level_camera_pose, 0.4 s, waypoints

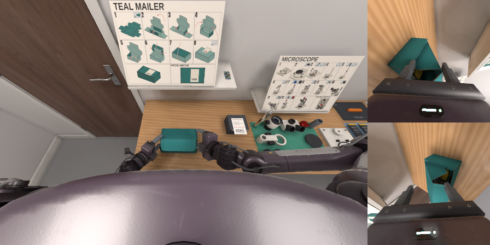R 77 571 233, -36 71 61, 3 66 -75, 81. L -133 636 248, 47 40 79, 24 -92 32, 70. Base. Head 0 60. Camera 754, 0 87 50, 100 0 0
R519643308464571561503566425081 L467659312547540579524408532070 B500500500 E500500

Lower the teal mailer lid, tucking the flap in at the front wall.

R515641308467581548500551414088 L467660312547541579524409533070
